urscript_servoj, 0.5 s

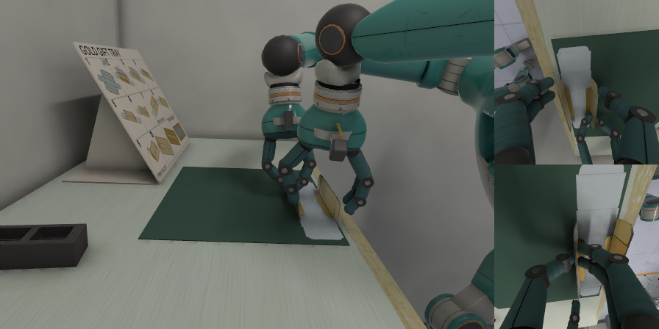R joints 123 50 -84 81 108 -75 -113, 580 -44 23, -5 22 -97, -98 19 9, 0, tips 0 -6 145, 12 7 146, -12 7 145. L joints 124 57 -86 85 -67 75 33, 574 83 45, -6 -25 -97, 94 -33 3, 65, tips 0 41 145, 12 -41 147, -12 -41 147. Torso joints 316. Base. Camera 801 589 234, -21 -94 -25, -98 21 3
servoj([2.1425, 0.8696, -1.4744, 1.4089, 1.8894, -1.3167, -1.9648]) # right
rq_move(255) # right
set_thumb([0.000, -0.006, 0.145]) # right
set_index([0.012, 0.007, 0.146]) # right
set_middle([-0.012, 0.007, 0.145]) # right
servoj([2.1728, 1.0032, -1.4991, 1.4869, -1.1761, 1.3124, 0.5703]) # left
rq_move(123) # left
set_thumb([0.000, 0.041, 0.145]) # left
set_index([0.012, -0.041, 0.147]) # left
set_middle([-0.012, -0.041, 0.147]) # left
set_torso([0.316])
set_base([0.000, 0.000, 0.0000])

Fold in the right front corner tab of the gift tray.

servoj([2.1383, 0.8701, -1.4765, 1.4100, 1.8870, -1.3141, -1.9657]) # right
rq_move(254) # right
set_thumb([0.000, 0.016, 0.132]) # right
set_index([0.012, -0.010, 0.138]) # right
set_middle([-0.012, -0.008, 0.138]) # right
servoj([2.1474, 0.9822, -1.5029, 1.4790, -1.1921, 1.2932, 0.5459]) # left
rq_move(167) # left
set_thumb([0.000, 0.040, 0.145]) # left
set_index([0.012, -0.019, 0.147]) # left
set_middle([-0.012, -0.019, 0.147]) # left
